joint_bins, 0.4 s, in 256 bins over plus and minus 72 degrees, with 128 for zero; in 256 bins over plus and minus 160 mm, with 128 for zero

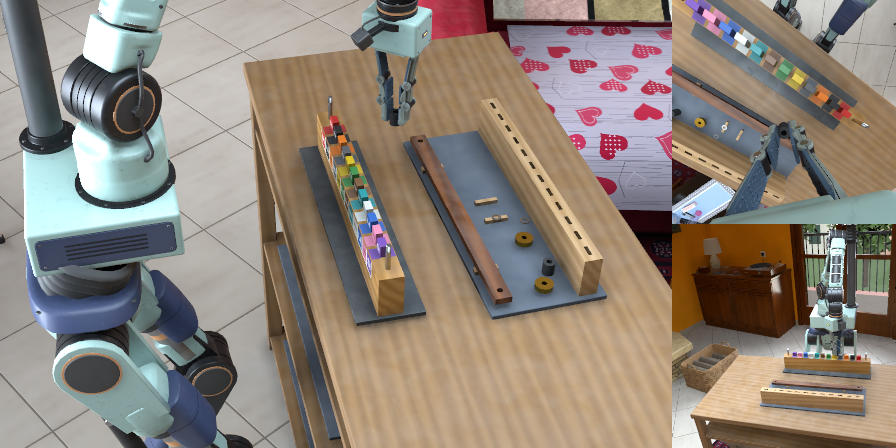R joints -33 24 -25 108 13 50 -46, 479 104 180, 1 0 -100, -75 67 -1, 17. Torso joints 386. Base. Camera 57 -1341 1169, 17 76 -63, 97 -23 -1

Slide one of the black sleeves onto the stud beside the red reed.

114 123 137 134 122 126 132 0 128 128 128 128
